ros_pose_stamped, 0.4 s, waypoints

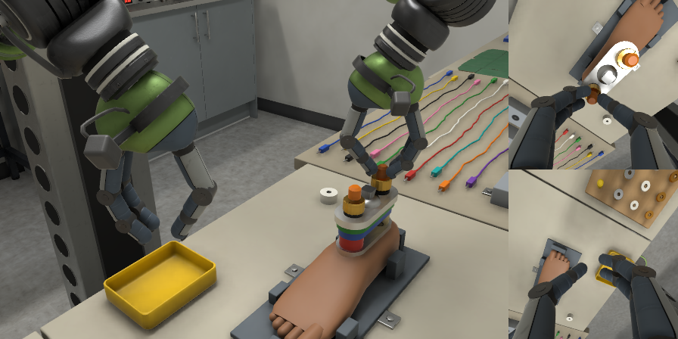R 530 -270 199, 0 0 -100, -85 -52 0, 17, tips 0 -17 145, 12 16 147, -12 16 147. L 611 36 164, 4 3 -100, -82 -57 -5, 12, tips 0 14 144, 12 -12 144, -12 -19 147. Base. Camera 866 -500 464, -60 65 -47, 75 66 -4
right_pose: {position: {x: 0.5301, y: -0.2703, z: 0.1991}, orientation: {x: 0.872, y: -0.489, z: 0.001, w: 0.001}}
right_gripper: {position: 0.0165}
right_thumb: {thumb_x: 0.0000, thumb_y: -0.0173, thumb_z: 0.1452}
right_index: {index_x: 0.0115, index_y: 0.0164, index_z: 0.1469}
right_middle: {middle_x: -0.0115, middle_y: 0.0164, middle_z: 0.1469}
left_pose: {position: {x: 0.6114, y: 0.0364, z: 0.1642}, orientation: {x: -0.886, y: 0.463, z: -0.012, w: 0.021}}
left_gripper: {position: 0.0124}
left_thumb: {thumb_x: 0.0000, thumb_y: 0.0142, thumb_z: 0.1437}
left_index: {index_x: 0.0115, index_y: -0.0117, index_z: 0.1437}
left_middle: {middle_x: -0.0115, middle_y: -0.0190, middle_z: 0.1472}
base: {forward: 0.0000, left: 0.0000, turn_left: 0.000}

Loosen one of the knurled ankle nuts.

right_pose: {position: {x: 0.5300, y: -0.2703, z: 0.1990}, orientation: {x: 0.872, y: -0.489, z: 0.001, w: 0.001}}
right_gripper: {position: 0.0168}
right_thumb: {thumb_x: 0.0000, thumb_y: -0.0175, thumb_z: 0.1460}
right_index: {index_x: 0.0115, index_y: 0.0167, index_z: 0.1470}
right_middle: {middle_x: -0.0115, middle_y: 0.0167, middle_z: 0.1470}
left_pose: {position: {x: 0.6110, y: 0.0382, z: 0.1644}, orientation: {x: -0.536, y: 0.844, z: -0.017, w: 0.012}}
left_gripper: {position: 0.0103}
left_thumb: {thumb_x: 0.0000, thumb_y: 0.0125, thumb_z: 0.1430}
left_middle: {middle_x: -0.0115, middle_y: -0.0185, middle_z: 0.1470}
